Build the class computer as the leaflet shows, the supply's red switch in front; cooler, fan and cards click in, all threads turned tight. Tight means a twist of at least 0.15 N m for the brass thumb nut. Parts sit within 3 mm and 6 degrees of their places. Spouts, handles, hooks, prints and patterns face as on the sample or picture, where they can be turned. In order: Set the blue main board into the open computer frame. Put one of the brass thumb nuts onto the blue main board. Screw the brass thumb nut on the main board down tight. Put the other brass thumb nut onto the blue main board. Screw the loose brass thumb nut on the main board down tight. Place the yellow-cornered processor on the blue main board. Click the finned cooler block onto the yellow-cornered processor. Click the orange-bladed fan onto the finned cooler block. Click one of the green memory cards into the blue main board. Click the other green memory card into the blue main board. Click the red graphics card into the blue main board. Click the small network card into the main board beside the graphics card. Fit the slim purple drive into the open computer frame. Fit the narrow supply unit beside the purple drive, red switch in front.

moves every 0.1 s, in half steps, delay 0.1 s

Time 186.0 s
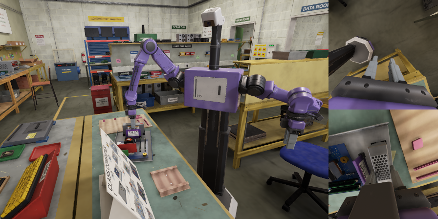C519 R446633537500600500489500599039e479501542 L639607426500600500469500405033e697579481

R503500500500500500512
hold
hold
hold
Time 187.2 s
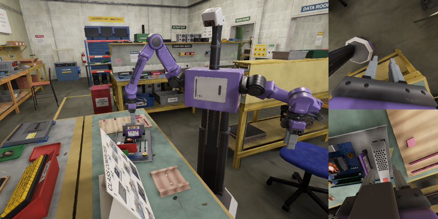C519 R447620538500600500489500599051e489493545 L639608426500600500469500405033e697579481

R527426605e584472500
R528452609e557486492
R525472599e533494489
R519486575e515500489
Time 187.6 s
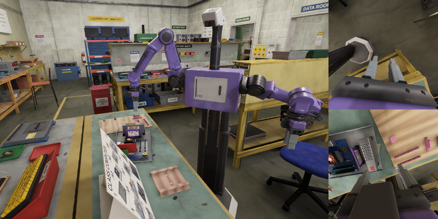C519 R451605554499600499489501599080e505486547 L640608426500600500469500405033e697579481

R513492550e505500490
R506496527e502500493
R502498511
hold
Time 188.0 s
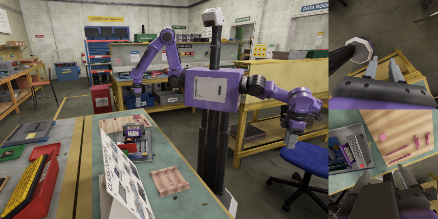C519 R453603565500600499489501599080e507486547 L639608426500600500469500405033e697579481

hold
hold
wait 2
R497500500
hold
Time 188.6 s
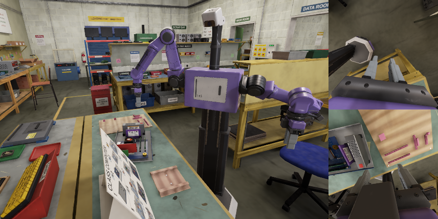C519 R453603565500600500489500599080e507486546 L639608426500600500469500405033e697580481

hold
hold
hold
hold
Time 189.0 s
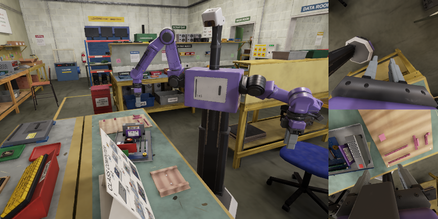C519 R453603565500600500489500599080e507486546 L639608426500600500469500405033e697580481

hold
hold
hold
hold
